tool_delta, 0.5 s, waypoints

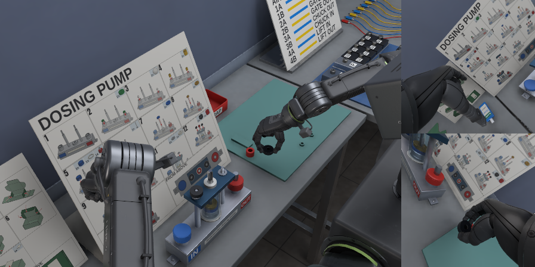R 167 851 903, 0 100 0, -97 0 25, 23, tips 13 20 104, 20 55 105, 5 55 105, -8 35 48, -18 34 44. L -167 631 534, 0 100 0, 65 0 -76, 60, tips 13 11 103, 13 -87 104, 5 -37 62, -9 -34 56, -18 -33 50. Base. Camera 934, -1 66 75, 100 2 0

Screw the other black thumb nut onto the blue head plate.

R634564393500500500485t500515496i499493498m500493498r499501499l500501499 L499500500500500500499t500500500i501498500m500500500r500500500l500500500 B500500500
